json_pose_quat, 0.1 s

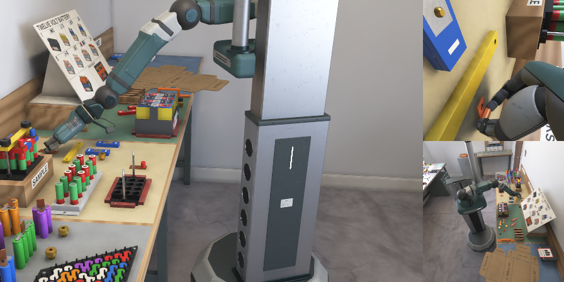R -42 774 833, 44 59 -68, -80 59 0, 6, tips 16 32 124, 15 62 125, 6 44 66. Base. Camera -1500 742 1431, 88 -30 -37, -31 -95 4
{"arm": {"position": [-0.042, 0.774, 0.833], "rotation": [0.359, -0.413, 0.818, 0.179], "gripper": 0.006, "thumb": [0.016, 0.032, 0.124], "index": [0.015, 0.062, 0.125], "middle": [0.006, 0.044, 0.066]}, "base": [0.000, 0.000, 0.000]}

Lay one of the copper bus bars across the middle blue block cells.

{"arm": {"position": [-0.042, 0.775, 0.833], "rotation": [0.308, -0.390, 0.856, 0.141], "gripper": 0.000, "thumb": [0.017, 0.045, 0.120], "index": [0.018, 0.049, 0.120], "middle": [0.006, 0.044, 0.063]}}
